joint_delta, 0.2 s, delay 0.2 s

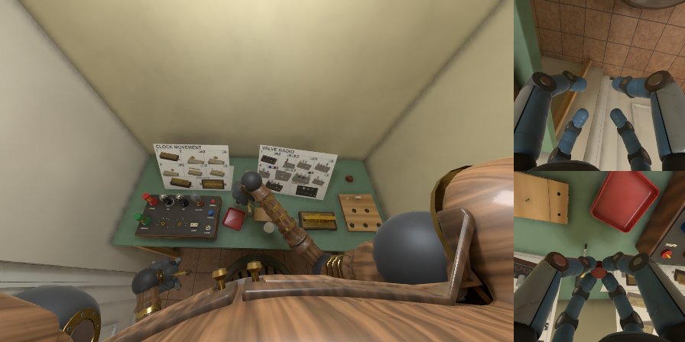R joints -59 -7 27 121 2 -98 -12, 489 -14 153, 25 14 -96, 67 69 27, 19, tips 0 -20 179, 19 0 178, 0 18 178, -19 0 179. L joints 4 -47 15 129 4 -72 28, 213 391 35, 15 16 -98, -72 -66 -22, 59, tips 0 40 179, 39 0 179, 0 -39 179, -39 0 179. Torso joints 560. Base. Camera 100 -13 991, 53 -10 -84, -19 -98 0

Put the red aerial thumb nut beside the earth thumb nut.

R485678490342432389500485t500515491i484499491m500479488r520500488 L500500500500501500500501t500500500i500500500m500500500r500500500 B500500500
